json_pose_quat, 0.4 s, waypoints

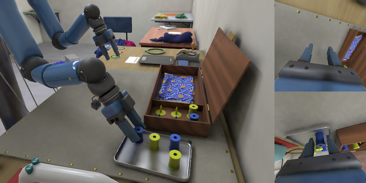R 544 -618 36, 51 -29 -81, 50 87 0, 42. L 499 -105 113, 36 -14 -92, 86 -34 39, 50. Base. Camera 477 -1044 411, 14 87 -48, 99 -16 -1
{"right": {"position": [0.544, -0.618, 0.036], "rotation": [0.300, 0.245, 0.918, -0.078], "gripper": 0.042}, "left": {"position": [0.499, -0.105, 0.113], "rotation": [0.163, 0.811, 0.551, 0.110], "gripper": 0.050}, "base": [0.000, 0.000, 0.000]}

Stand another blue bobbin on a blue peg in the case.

{"right": {"rotation": [0.299, 0.248, 0.918, -0.078], "gripper": 0.026}, "left": {"rotation": [0.163, 0.810, 0.553, 0.110]}, "base": [0.000, 0.000, 0.001]}
